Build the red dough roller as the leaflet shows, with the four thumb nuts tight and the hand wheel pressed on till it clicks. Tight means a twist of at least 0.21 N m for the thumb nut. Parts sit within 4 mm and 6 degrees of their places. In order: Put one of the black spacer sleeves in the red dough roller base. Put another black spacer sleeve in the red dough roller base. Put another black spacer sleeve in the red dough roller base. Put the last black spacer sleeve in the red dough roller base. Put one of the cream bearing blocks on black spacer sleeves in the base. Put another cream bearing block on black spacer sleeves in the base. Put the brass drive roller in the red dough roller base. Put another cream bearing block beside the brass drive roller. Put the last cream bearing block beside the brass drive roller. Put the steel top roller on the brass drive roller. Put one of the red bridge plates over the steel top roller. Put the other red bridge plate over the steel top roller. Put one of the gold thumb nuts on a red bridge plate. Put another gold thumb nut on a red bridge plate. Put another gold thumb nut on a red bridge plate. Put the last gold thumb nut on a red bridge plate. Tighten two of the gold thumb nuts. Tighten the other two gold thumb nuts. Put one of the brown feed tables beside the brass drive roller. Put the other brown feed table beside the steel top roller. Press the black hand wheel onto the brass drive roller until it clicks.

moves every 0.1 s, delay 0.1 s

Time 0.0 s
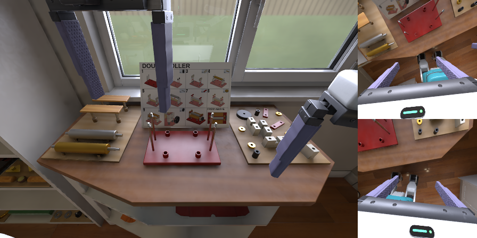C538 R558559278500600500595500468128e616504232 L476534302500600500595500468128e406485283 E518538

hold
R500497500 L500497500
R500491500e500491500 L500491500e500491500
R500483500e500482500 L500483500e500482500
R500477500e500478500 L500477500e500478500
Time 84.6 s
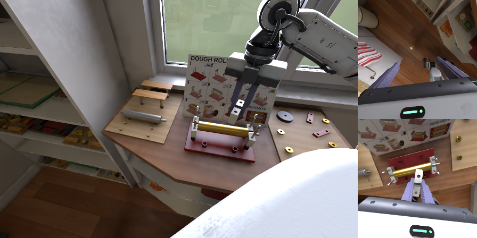C545 R544579334500600500585500447021e610541306 L389580249500600500580500560128e375520176 E470545

R458500517500481500500e465494529
R458501517501483500500e468488524
R459503517501487501500e469486519 Le500501500
R464507515501490501500e474488514
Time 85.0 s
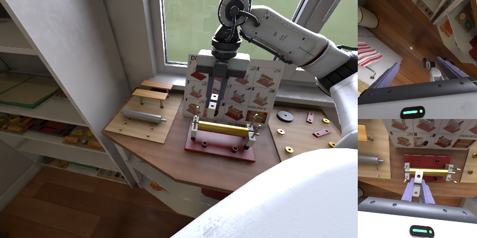C545 R523580342501600499596499473021e590538322 L389580249500600500580500560128e375520176 E470545

R474511511501494501500
R485510507501497501500
hold
R499501500
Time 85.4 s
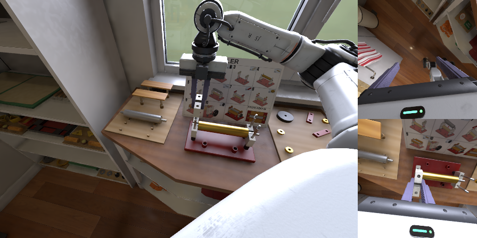C545 R516583346500600500598500479021e585537325 L389580249500600500580500560128e375520176 E470545

hold
hold
R500502501499500500500
R500505501
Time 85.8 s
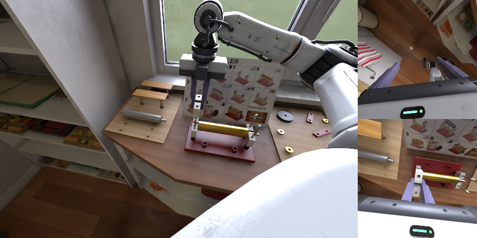C545 R516584346500600500598500479021e585537325 L389580249500600500580500560128e375520176 E470545

R500507500
R500509500
R500516500
R500523500
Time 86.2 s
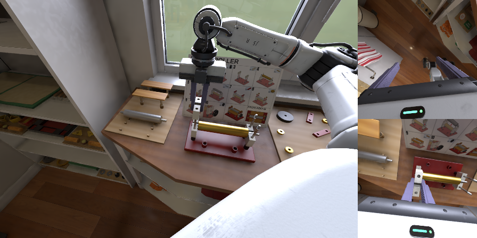C545 R516589346500600500598500479021e585539325 L389580249500600500580500560128e375520176 E470545

R501527500
R500527500
R500523500
R500516500
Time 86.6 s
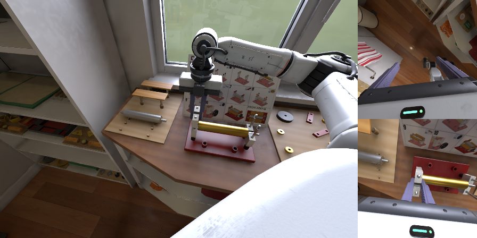C545 R516600346500600500598500479021e587543324 L389580249500600500580500560128e375520176 E470545

R500508500
R500502500
hold
hold
R500500500500500500517
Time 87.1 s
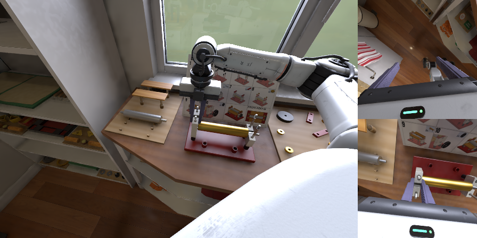C545 R516602346500600500598500479021e587544324 L389580249500600500580500560128e375520176 E470545

hold
hold
hold
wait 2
R500497500
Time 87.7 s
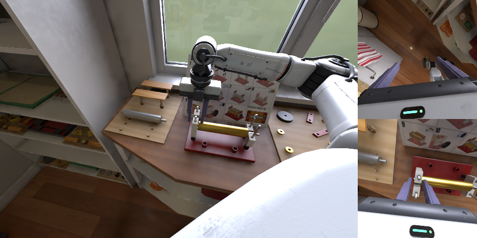C545 R516602346500600500598500479038e587544324 L389580249500600500580500560128e375520176 E470545

R500484500
R502470499500501500500
R515465494500506500500
R530468489500511500500
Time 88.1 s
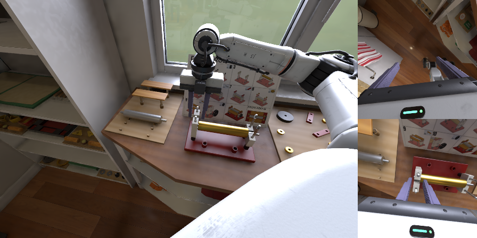C545 R517593345500600500597500477038e587542324 L389580249500600500580500560128e375520176 E470545

R541479486500515500500
R546489485499519500500
R546496485499525500500
R545499485499529499500
